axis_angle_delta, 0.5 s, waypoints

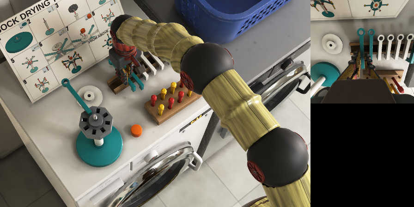R 733 -219 73, 0 0 -100, -23 -97 0, 11. Base. Camera 253 343 1496, 22 -35 -91, -78 -62 5

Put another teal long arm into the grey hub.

position: -2.8 4.5 15.5; rotation: 0.02 0.00 1.00 34.1; gripper: 0.0
base: 0.0 0.0 0.0
